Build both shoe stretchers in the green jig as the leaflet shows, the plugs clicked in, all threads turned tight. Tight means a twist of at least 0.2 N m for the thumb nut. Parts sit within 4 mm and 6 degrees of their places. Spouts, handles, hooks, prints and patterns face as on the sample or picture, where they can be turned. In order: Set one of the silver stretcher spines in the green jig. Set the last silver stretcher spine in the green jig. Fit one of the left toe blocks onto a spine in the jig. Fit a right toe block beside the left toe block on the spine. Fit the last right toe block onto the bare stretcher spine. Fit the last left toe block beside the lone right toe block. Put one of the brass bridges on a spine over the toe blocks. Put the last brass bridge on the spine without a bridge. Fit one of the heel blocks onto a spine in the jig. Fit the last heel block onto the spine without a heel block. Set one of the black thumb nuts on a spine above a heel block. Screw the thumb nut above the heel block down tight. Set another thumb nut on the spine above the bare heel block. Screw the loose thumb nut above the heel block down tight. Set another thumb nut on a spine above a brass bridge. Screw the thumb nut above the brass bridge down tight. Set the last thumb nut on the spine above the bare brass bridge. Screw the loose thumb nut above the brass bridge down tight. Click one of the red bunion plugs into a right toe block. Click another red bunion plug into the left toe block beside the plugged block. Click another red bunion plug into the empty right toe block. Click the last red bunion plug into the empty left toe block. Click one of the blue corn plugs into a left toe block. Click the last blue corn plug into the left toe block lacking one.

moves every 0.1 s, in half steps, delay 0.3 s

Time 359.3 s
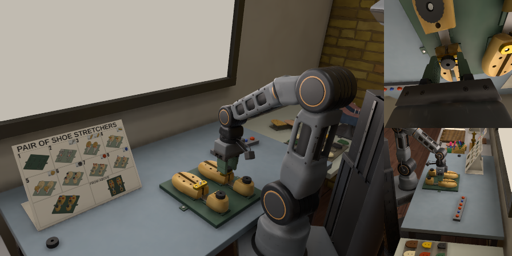C524 R538632475501600500425500434038e576540413

R500500500500410500500
R500500500500388500500
R500500500500382500500
R500500500500380500500
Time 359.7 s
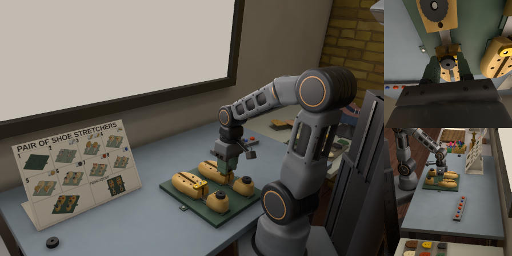C524 R538632475501600500434500425038e576540413

R500500500500380500500
R500500500500382500500
R500500500500382500500
R500500500500382500500
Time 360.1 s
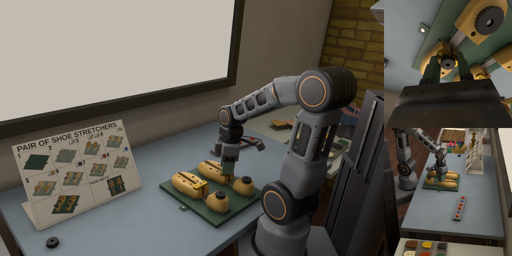C524 R538632475501600500510500401038e576540413

R500500500500380500500
R500500500500380500500
R500500500500382500500
R500498500500380500500
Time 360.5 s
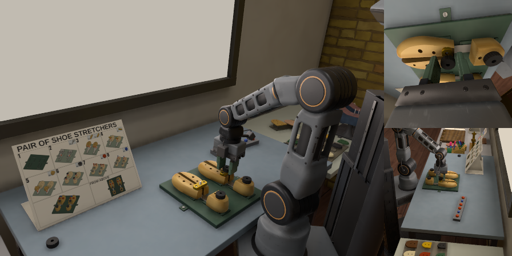C524 R538632475501600500581499442038e577540412

R500498500500382500500
R500500500500382500500
R500500500500380500500
R500500500500380498500
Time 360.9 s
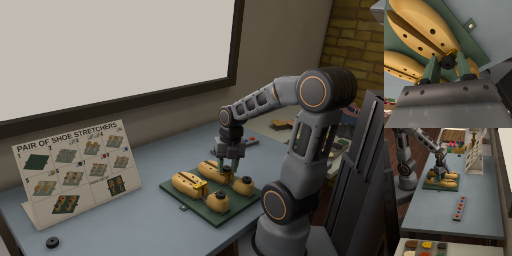C524 R538632475501600500597500523038e577540412

R500500502500380498500
R500500502500380500500
R500500500500382500500
R500500498500382500500
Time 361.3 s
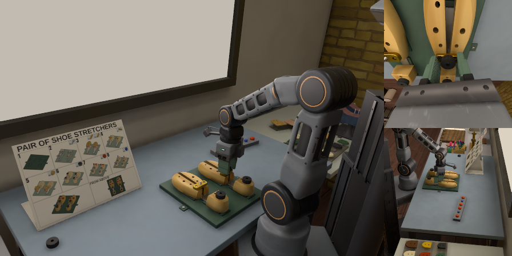C524 R538632475501600500547500588038e577540412

R500500500500382500500
R500500500500380500500
R500500500500382500500
R500500500500380500500
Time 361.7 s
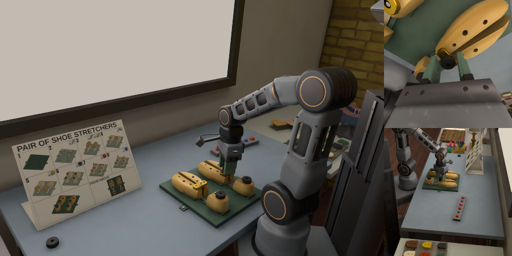C524 R538632475501600500465500594038e577540412

R500500500500382500480
R500500500500380500500
R500500500500388500500
R500500500500428500500
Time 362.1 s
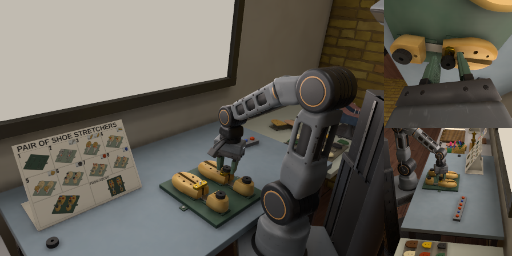C524 R538632475501600500406501535038e577540412

R500500500500472500500
hold
hold
hold
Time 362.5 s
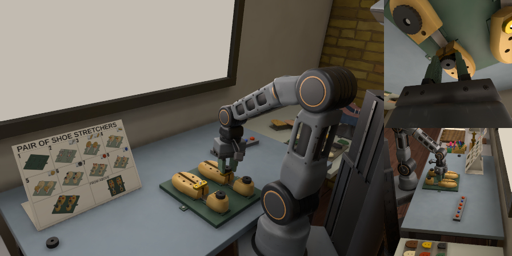C524 R538632475501600500407501464030e577540412

hold
R500500500500548500500
R500500500500594500500
R500500500500618500500
R500500500500618500500
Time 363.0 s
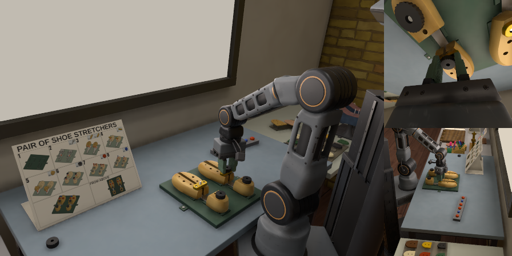C524 R538632475501600500407501464028e577540412

R500500500500618500500
R500500500500618500500
R500500500500618500500
R500500500500620500500
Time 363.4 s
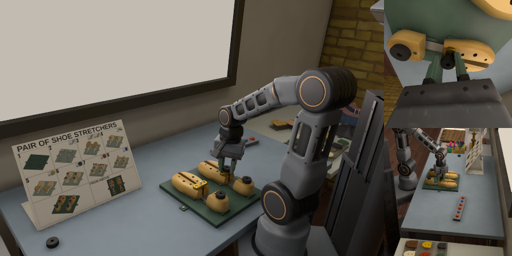C524 R538632475501600500411501545028e577540412

R500500500500618500500
R500500500500620500500
R500500500500620500500
R500500500500620500500
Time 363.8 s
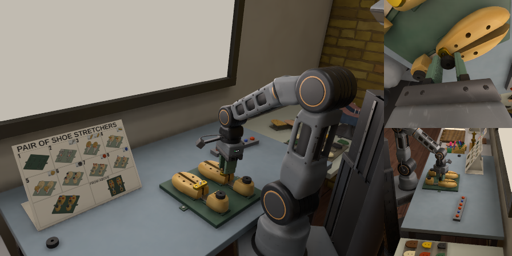C524 R538632475501600500474501597028e576540413

R500500500500620500500
R500500500500618500500
R500500500500620500500
R500500500500618500500
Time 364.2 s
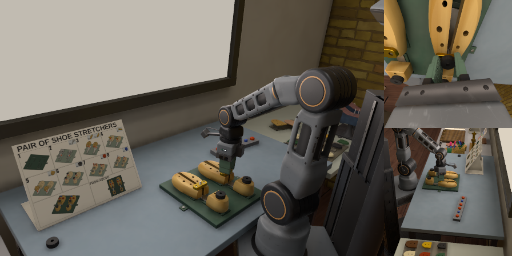C524 R538632475501600500555500583028e576540413

R500500500500620500500
R500500500500620500500
R500500500500618500500
R500500500500618500500
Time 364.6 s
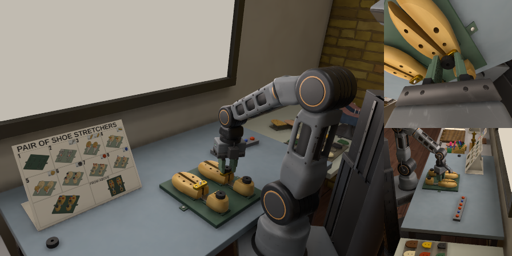C524 R538632475501600500599499513028e576540413

R500500500500618500500
R500500500500618500500
R500500500500620500500
R500500500500620500500
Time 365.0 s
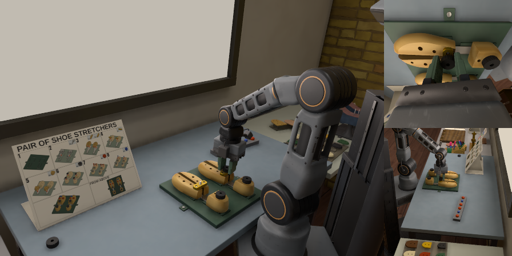C524 R538632475501600500575499434028e576540413

R500500500500618500500
R500500500500620500500
R500500500500620500500
R500500500500610500500
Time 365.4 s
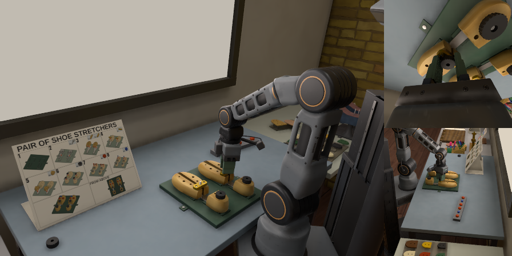C524 R538632475501600500500500400028e576540413

R500500500500572500500
hold
hold
hold
